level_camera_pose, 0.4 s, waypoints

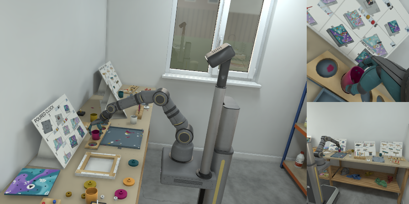R -301 756 1403, 0 100 -4, -98 1 19, 45, tips 14 9 105, 18 65 105, 4 66 105. Base. Camera 1625, 3 34 94, 100 -9 0
R425689601500600496402501519045t500500500i500500500m500500500 B500500500

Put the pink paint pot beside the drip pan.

R425684601501600496402501519030t500523496i499487498m500493499
